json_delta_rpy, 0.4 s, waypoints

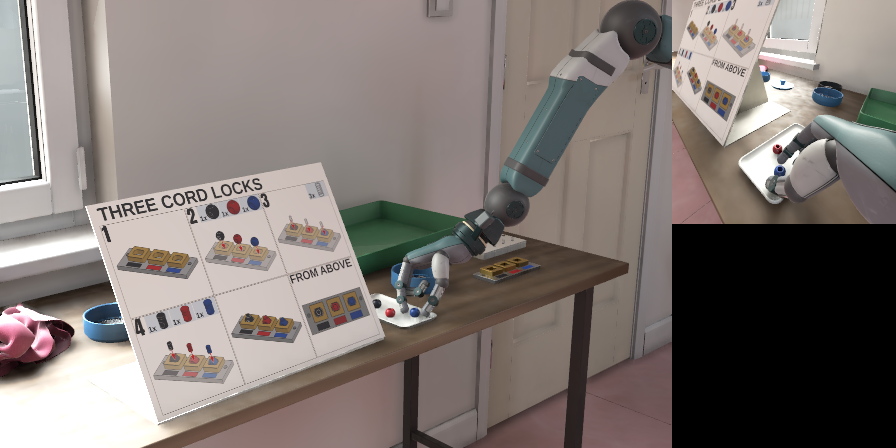R 686 309 20, 15 57 -81, 97 -25 0, 11, tips 15 28 124, 16 65 125, 7 44 74. Base. Camera 551 1752 563, 18 -95 -27, -98 -18 0

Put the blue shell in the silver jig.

{"arm": {"position": {"x": 3.1, "y": 0.3, "z": -3.3}, "rotation": {"roll": 0.0, "pitch": -0.1, "yaw": 0.0}, "grip": 0.05, "thumb": {"thumb_x": 0.0, "thumb_y": 5.0, "thumb_z": 0.0}, "index": {"index_x": 0.0, "index_y": -4.0, "index_z": 0.0}, "middle": {"middle_x": 0.0, "middle_y": 0.0, "middle_z": 0.1}}}
